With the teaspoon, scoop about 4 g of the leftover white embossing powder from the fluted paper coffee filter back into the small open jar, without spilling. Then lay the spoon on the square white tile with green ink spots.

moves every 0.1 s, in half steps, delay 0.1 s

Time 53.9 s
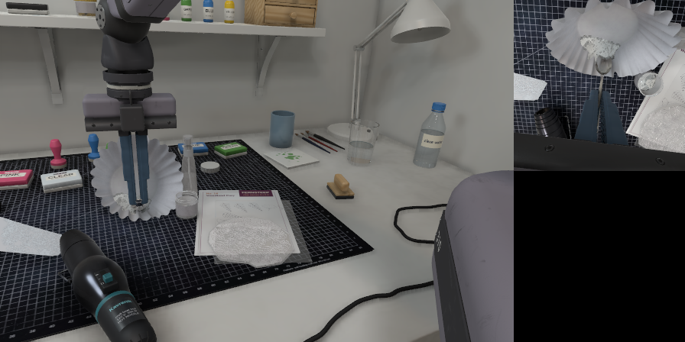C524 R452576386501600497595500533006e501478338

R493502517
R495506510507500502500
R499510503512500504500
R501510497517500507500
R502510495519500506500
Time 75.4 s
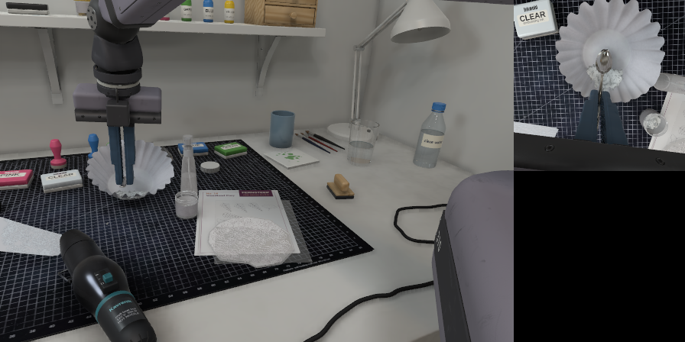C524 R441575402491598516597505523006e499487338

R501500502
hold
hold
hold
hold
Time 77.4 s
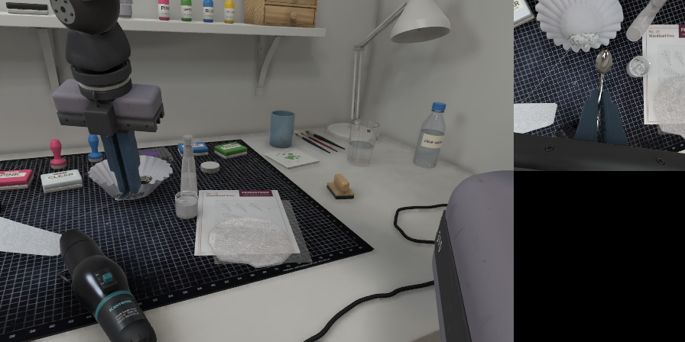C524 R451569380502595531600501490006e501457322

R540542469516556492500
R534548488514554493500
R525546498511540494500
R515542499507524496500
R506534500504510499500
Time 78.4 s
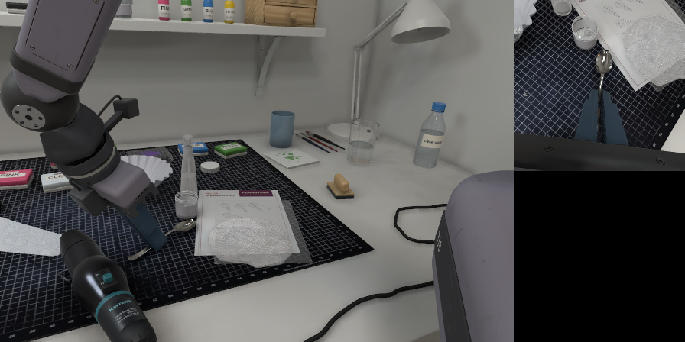C524 R462587372528588539581500442006e490471319

R500502500500500500514
hold
hold
hold
hold
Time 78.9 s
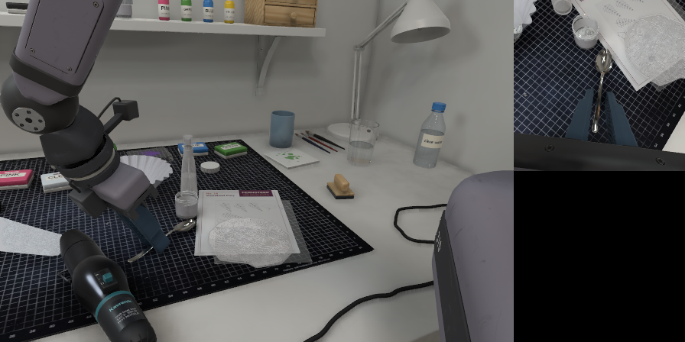C524 R462587372528588539581500442020e490471319

R499494498
R496488495498502501504
R490476497501504504500
R484464503505508509508
R475456519508516518500
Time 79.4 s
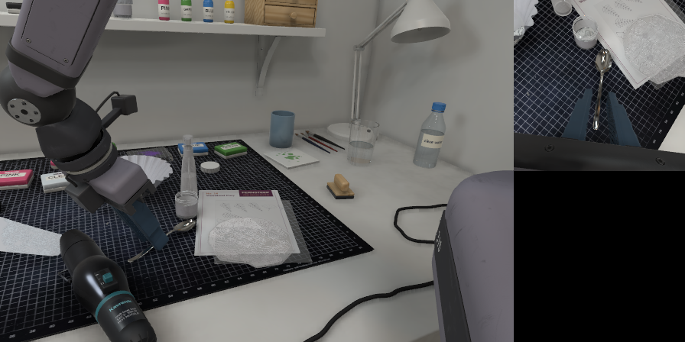C524 R460583372527588539580502440028e491468318

R465454539512526528503
R457460555515534537500
R452466563519540544500
R453476560520542546500
R452488557520544546500
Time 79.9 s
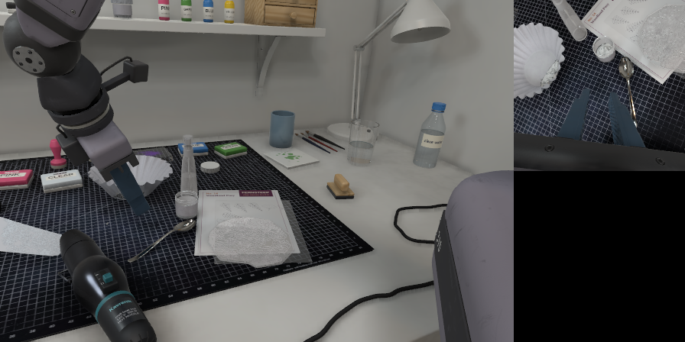C524 R450573384510588546553534422031e495464321

R456498551519540544500
R461502545518536540500
R469502534515528531500
R480500522511518520500
R489500510506508511500
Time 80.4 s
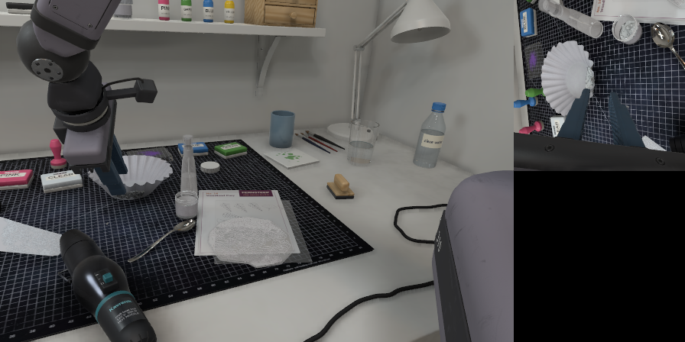C524 R439572396497582558510558419031e494468323

hold
hold
R500500500500500500500
R500500500
R501504502
R500508506500500500497
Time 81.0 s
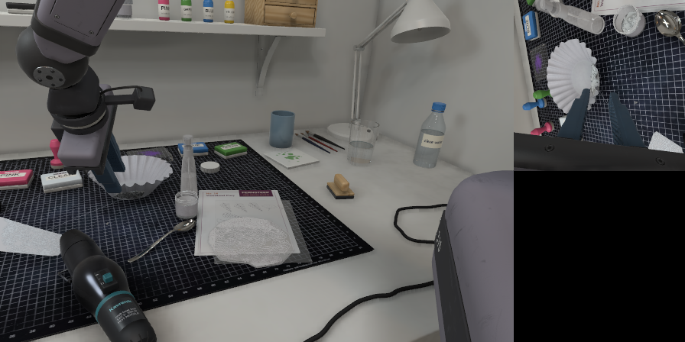C524 R438572397495581559506559420031e494469323

R500516513
R498522518
R496526520
R498526518
R497522516
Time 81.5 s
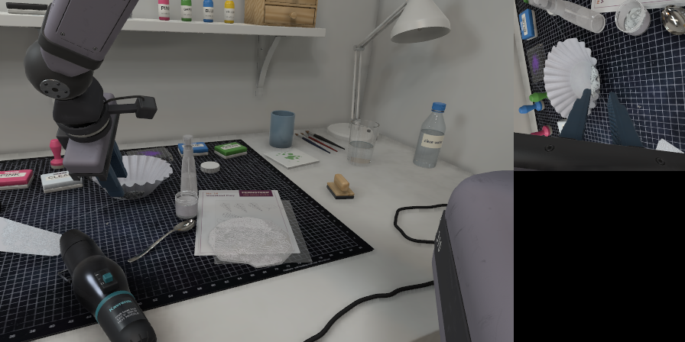C524 R438577401496581559506559420028e493475326

R498516511501500502497
hold
R499502503
hold
R500500500500500500497
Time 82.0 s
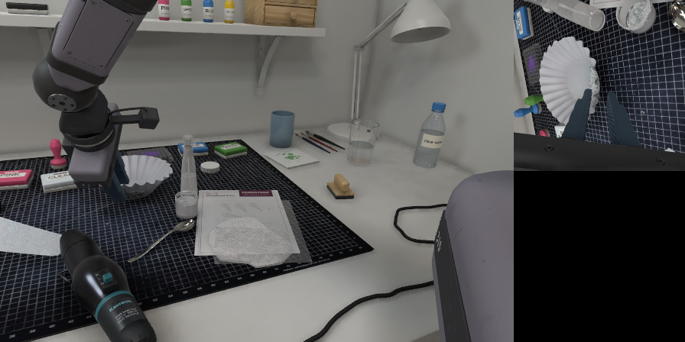C524 R438580403495580559506559420025e492478327

hold
R500500500500500500497
R500500500
R500500500500500500497
hold
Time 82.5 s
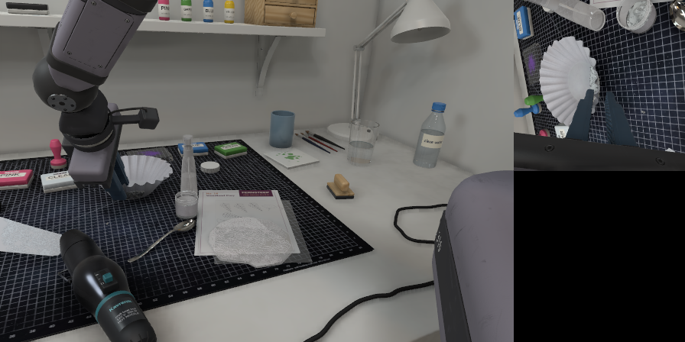C524 R438580403495580559506559420019e492478327

R500500500500500500497
hold
R500500500500500500497
hold
R500500500500500500497
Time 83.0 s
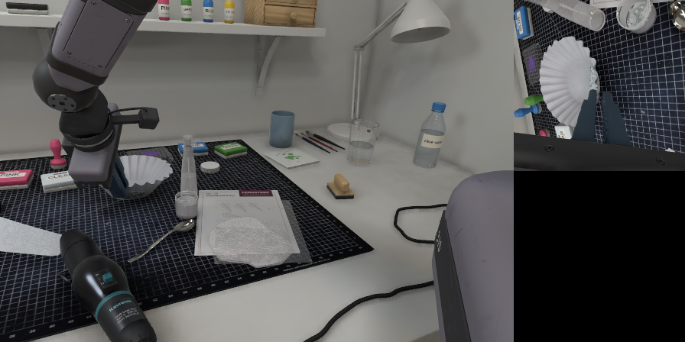C524 R438580403495580559506559420010e492478327

hold
R500500500500500500497
hold
hold
hold
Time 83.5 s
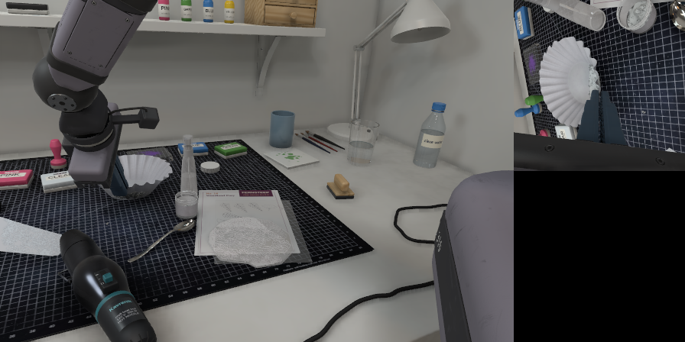C524 R438580403495580559506560420003e492478327

hold
R501492496502500499507
R502480489506498498500
R504464480513496495500
R507450470520496491500
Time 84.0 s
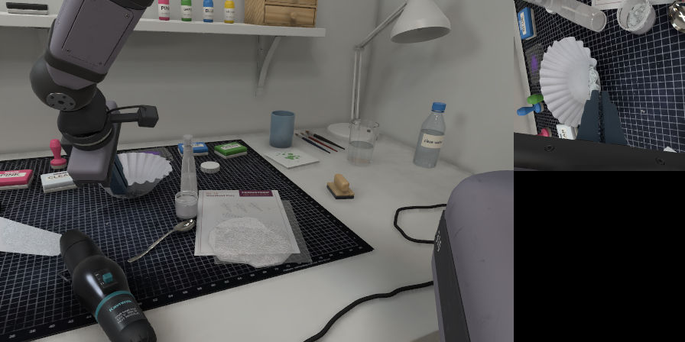C524 R438577402495578562507562422004e492473324

R512440466530492483500
R514436466537488479500
R514434466542488479500
R514434468543486479500
R512434473542484475500
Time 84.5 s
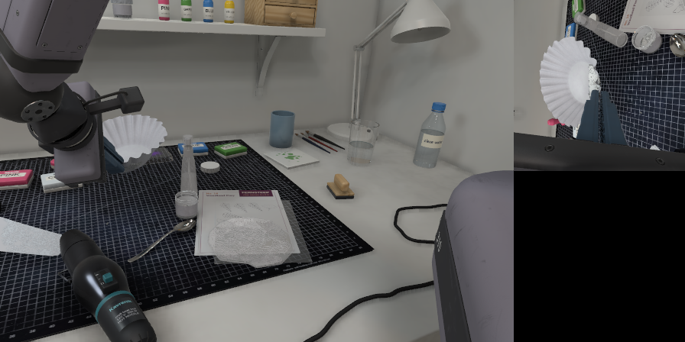C524 R441562393498559581522579443004e491465314

R512434479540486474500
R511434488535486473500
R511436496532486470500
R511442502529488469500
R510450505524490473500
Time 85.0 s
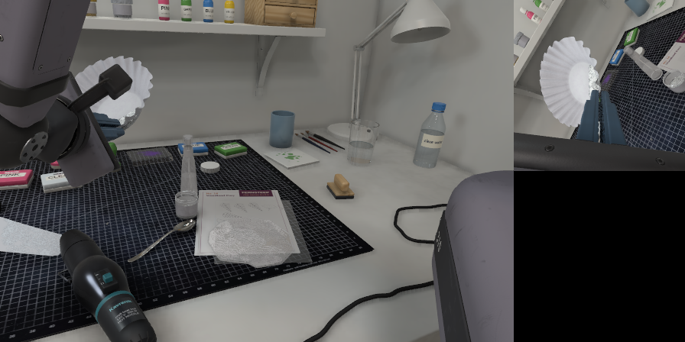C524 R444542388495525597552583481004e490462306

R508462504516492478500
R505474502508496480500
R503480501505498484500
R502486499502500487500
R502492499499500492500
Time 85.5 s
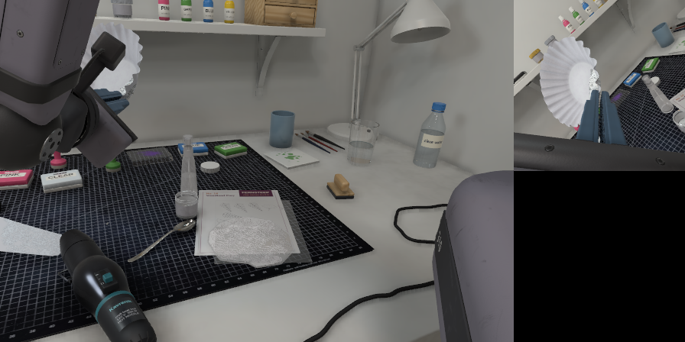C524 R445534389493515599568573494004e491459305

R500496500500500494500
hold
R500500500
hold
hold
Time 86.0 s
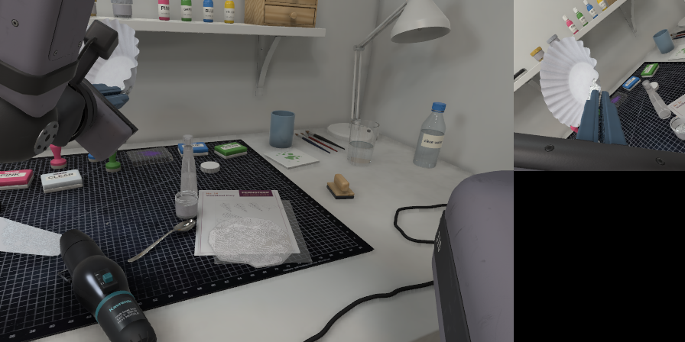C524 R446533389494515599571570493004e491459305

hold
hold
hold
hold
hold
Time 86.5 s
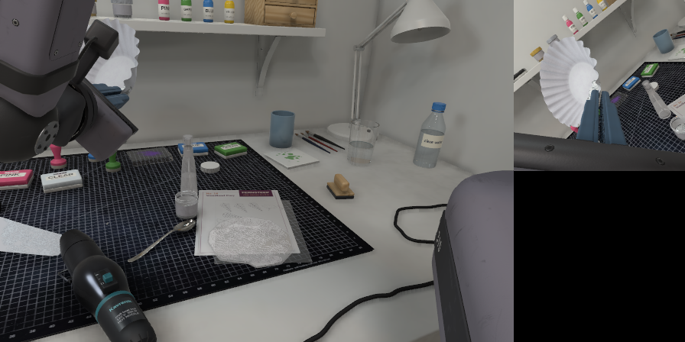C524 R446533389494515599571570493004e491459305

R498504501501500508500
R496508501503500516500
R494512502507502527500
R490518501510502541500
R487522500511500549500
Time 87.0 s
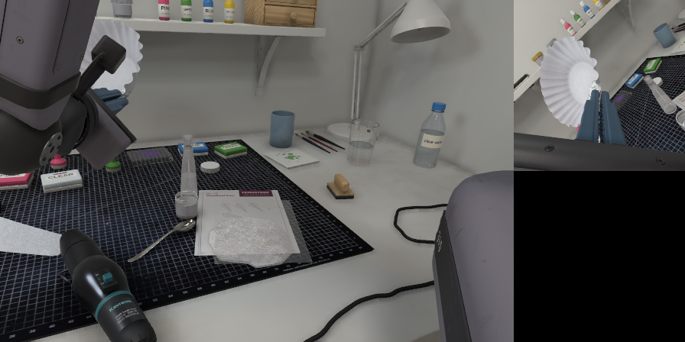C524 R445535389493511599558581495004e488464306

R486520503512500553500
R486516503509502556500
R485512501504502556500
R484506497500502555500
R482502498496502556500
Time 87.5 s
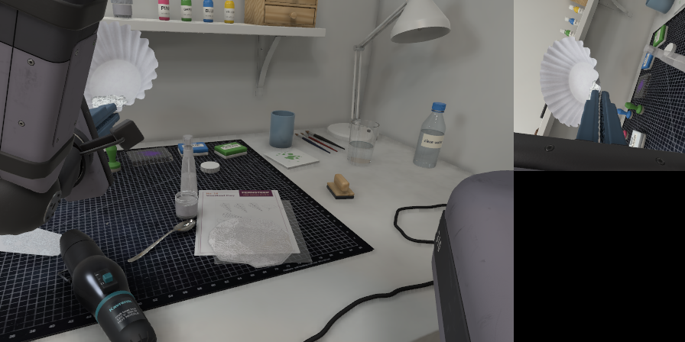C524 R441539389492499600510599501004e484474307

R483498500493502555500
R485494499491502554500
R487488498488502551500
R488484496485502548500
R490484495483502544500
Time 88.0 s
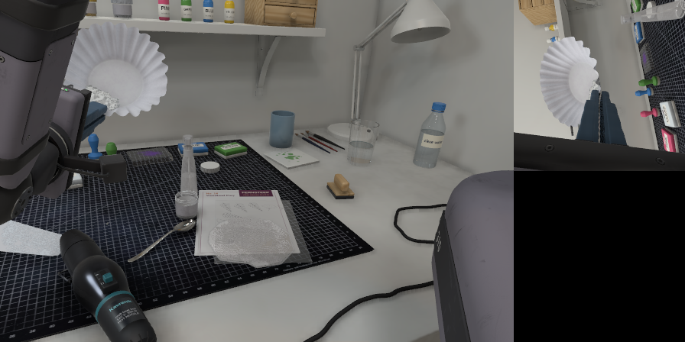C524 R436538389493505600460591493004e485471305

R490486497486500539500
R493488498488500532500
R496490499488502525500
R497490499489502518500
R499492498491500511500
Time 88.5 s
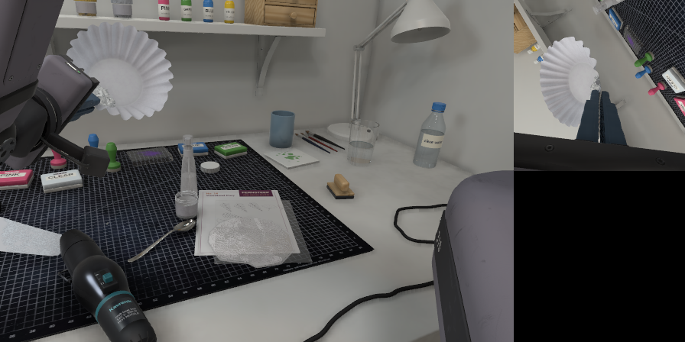C524 R434534388491515598433573483004e488464304

R499496498494500508500
R500498500498500505500
R498498501
hold
hold
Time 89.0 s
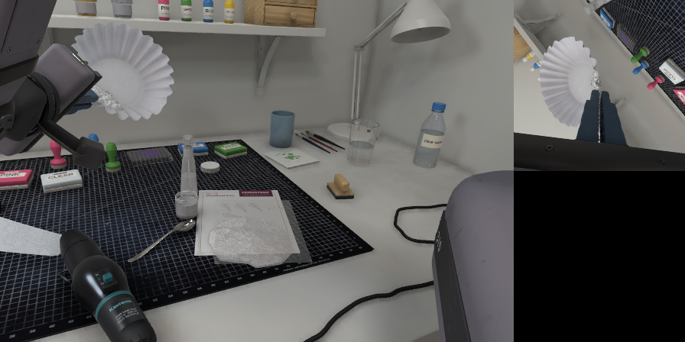C524 R434533388490518598430568480004e489462304

hold
hold
hold
hold
R500502500
